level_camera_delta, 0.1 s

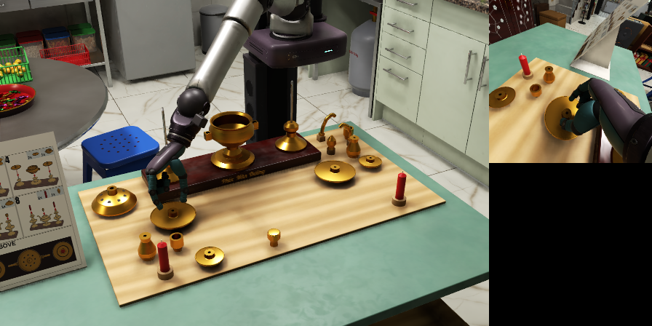R -193 742 1109, 19 91 -38, -89 0 -45, 27, tips 15 18 124, 15 76 125, 6 43 74, -10 40 65, -21 39 58. Base. Camera 809, -1 50 86, 100 3 0

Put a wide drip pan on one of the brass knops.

R500515502500499500492t500505500i500495500m500500500r500500501l500501501 B500500500
